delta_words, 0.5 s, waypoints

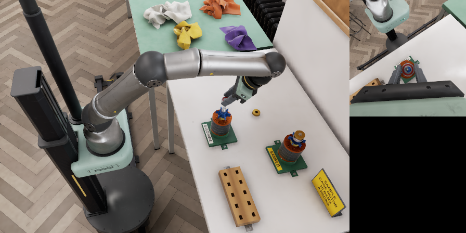R 186 767 678, -48 86 16, 31 0 95, 34. Base. Camera 976, 0 79 61, 100 0 0

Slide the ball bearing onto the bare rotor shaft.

R left 4 down 16 near 8 ccw 2 close 34 B500500500
